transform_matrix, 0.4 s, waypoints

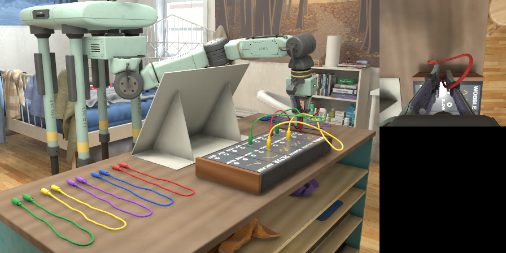R 828 232 86, 1 18 -98, 100 -1 0, 11. Base. Camera 1338 -928 368, -63 73 -24, 76 65 0
matrix: 0.004 1.000 0.005 0.828 0.983 -0.005 0.184 0.232 0.185 0.005 -0.983 0.086; gripper: 0.011
base: 0.000 0.000 0.000

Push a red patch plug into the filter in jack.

matrix: 0.002 1.000 0.014 0.828 0.987 -0.005 0.158 0.232 0.158 0.014 -0.987 0.121; gripper: 0.006
